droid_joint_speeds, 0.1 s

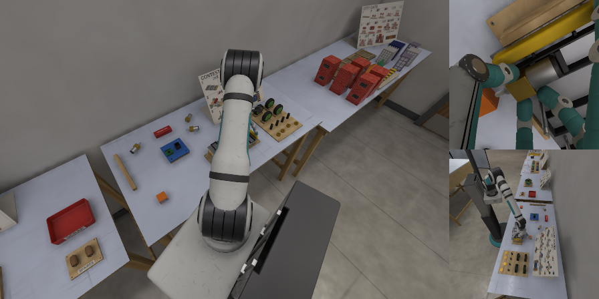R joints 64 51 87 -2 43 -141, 313 -539 931, -2 0 -100, 22 98 0, 28, tips 0 -22 145, 94 -30 143, 13 18 145, -12 17 145, -98 -32 141. Torso joints 799. Base. Camera -19 122 1735, 32 -49 -81, -83 -55 0

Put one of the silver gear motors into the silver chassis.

[0.00, -0.05, 0.01, 0.00, 0.03, 0.00, 0.80, 0.000, -0.010, 0.005, 0.016, -0.004, -0.006, 0.000, 0.000, 0.000, -0.012, 0.017, 0.001, -0.009, -0.004, -0.010, 0.000, 0.000, 0.000, 0.00]
